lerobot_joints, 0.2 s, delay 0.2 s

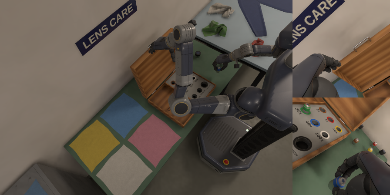R joints 83 43 -112 134 23 -77 31, 352 -142 87, 1 0 -100, 94 34 1, 17, tips 15 30 124, 24 62 125, 6 62 125, -10 42 56, -22 42 51. L joints 38 103 -36 78 65 -115 29, 519 243 486, 0 0 -100, -100 0 0, 96, tips 15 12 123, 21 -106 124, 4 -106 125, -13 -107 122, -28 -104 102. Torso joints 576. Base. Camera 104 732 1224, 39 -29 -87, -75 -66 -11
{"right_j1.pos": 83.5, "right_j2.pos": 43.4, "right_j3.pos": -112.1, "right_j4.pos": 134.2, "right_j5.pos": 22.6, "right_j6.pos": -76.7, "right_j7.pos": 31.4, "right_grip.pos": 17, "right_thumb_x.pos": 15.5, "right_thumb_y.pos": 30.0, "right_thumb_z.pos": 124.1, "right_index_x.pos": 24.1, "right_index_y.pos": 62.0, "right_index_z.pos": 125.3, "right_middle_x.pos": 5.7, "right_middle_y.pos": 61.6, "right_middle_z.pos": 125.2, "right_ring_x.pos": -10.1, "right_ring_y.pos": 42.2, "right_ring_z.pos": 55.9, "right_little_x.pos": -21.9, "right_little_y.pos": 42.0, "right_little_z.pos": 51.1, "left_j1.pos": 38.4, "left_j2.pos": 103.2, "left_j3.pos": -35.8, "left_j4.pos": 77.9, "left_j5.pos": 65.5, "left_j6.pos": -115.5, "left_j7.pos": 28.8, "left_grip.pos": 100, "left_thumb_x.pos": 15.1, "left_thumb_y.pos": 12.0, "left_thumb_z.pos": 123.1, "left_index_x.pos": 21.1, "left_index_y.pos": -105.7, "left_index_z.pos": 124.2, "left_middle_x.pos": 4.0, "left_middle_y.pos": -106.2, "left_middle_z.pos": 125.3, "left_ring_x.pos": -12.5, "left_ring_y.pos": -106.9, "left_ring_z.pos": 121.5, "left_little_x.pos": -28.1, "left_little_y.pos": -104.4, "left_little_z.pos": 102.2, "t1.pos": 576.5, "forward.pos": 0.0, "left.pos": 0.0, "turn_left.pos": 0.0}

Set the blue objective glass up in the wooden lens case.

{"right_j1.pos": 60.7, "right_j2.pos": 41.3, "right_j3.pos": -91.5, "right_j4.pos": 133.5, "right_j5.pos": 25.5, "right_j6.pos": -90.9, "right_j7.pos": 35.5, "right_grip.pos": 2, "right_thumb_x.pos": 16.3, "right_thumb_y.pos": 40.6, "right_thumb_z.pos": 121.0, "right_index_x.pos": 23.0, "right_index_y.pos": 55.3, "right_index_z.pos": 123.4, "right_middle_x.pos": 5.5, "right_middle_y.pos": 56.2, "right_middle_z.pos": 123.2, "right_ring_x.pos": -10.7, "right_ring_y.pos": 42.7, "right_ring_z.pos": 55.5, "right_little_x.pos": -21.6, "right_little_y.pos": 42.0, "right_little_z.pos": 51.0, "left_j1.pos": 38.4, "left_j2.pos": 103.2, "left_j3.pos": -35.8, "left_j4.pos": 77.9, "left_j5.pos": 65.5, "left_j6.pos": -115.5, "left_j7.pos": 28.7, "left_grip.pos": 100, "left_thumb_x.pos": 15.1, "left_thumb_y.pos": 12.0, "left_thumb_z.pos": 123.1, "left_index_x.pos": 21.1, "left_index_y.pos": -105.7, "left_index_z.pos": 124.2, "left_middle_x.pos": 4.0, "left_middle_y.pos": -106.2, "left_middle_z.pos": 125.3, "left_ring_x.pos": -12.5, "left_ring_y.pos": -106.9, "left_ring_z.pos": 121.5, "left_little_x.pos": -28.1, "left_little_y.pos": -104.4, "left_little_z.pos": 102.2, "t1.pos": 576.5, "forward.pos": 0.0, "left.pos": 0.0, "turn_left.pos": 0.0}
